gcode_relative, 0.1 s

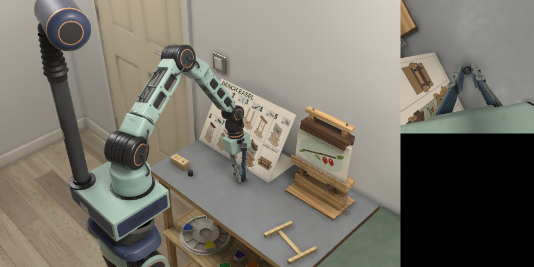R 520 -35 30, -4 -22 -98, -98 18 0, 21. Base. Camera -599 -1084 1350, 53 61 -58, 74 -68 -4

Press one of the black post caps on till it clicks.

G91 G1 X1.8 Y-2.3 Z17.0 A0.0 B0.0 C0.5 S0.4
